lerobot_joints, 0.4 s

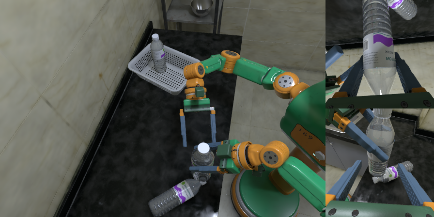R joints 62 75 -37 98 -56 70 -40, 418 -184 245, 42 75 -51, 87 -49 -1, 80. L joints 111 6 -89 87 -104 53 -133, 457 -141 254, 56 -56 -61, 71 70 0, 57. Torso joints 733. Camera 603 63 906, -19 -53 -83, -87 48 -11
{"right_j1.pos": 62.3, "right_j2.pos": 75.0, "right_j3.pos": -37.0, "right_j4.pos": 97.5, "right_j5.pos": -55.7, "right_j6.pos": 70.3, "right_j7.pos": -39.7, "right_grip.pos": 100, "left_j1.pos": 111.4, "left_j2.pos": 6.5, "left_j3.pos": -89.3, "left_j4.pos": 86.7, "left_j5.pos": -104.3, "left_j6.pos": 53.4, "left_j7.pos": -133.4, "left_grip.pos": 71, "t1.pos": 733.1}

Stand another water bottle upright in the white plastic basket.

{"right_j1.pos": 62.6, "right_j2.pos": 72.2, "right_j3.pos": -38.3, "right_j4.pos": 99.5, "right_j5.pos": -59.0, "right_j6.pos": 67.7, "right_j7.pos": -36.8, "right_grip.pos": 100, "left_j1.pos": 111.6, "left_j2.pos": 6.7, "left_j3.pos": -89.1, "left_j4.pos": 86.8, "left_j5.pos": -104.1, "left_j6.pos": 53.5, "left_j7.pos": -133.5, "left_grip.pos": 56, "t1.pos": 733.3}
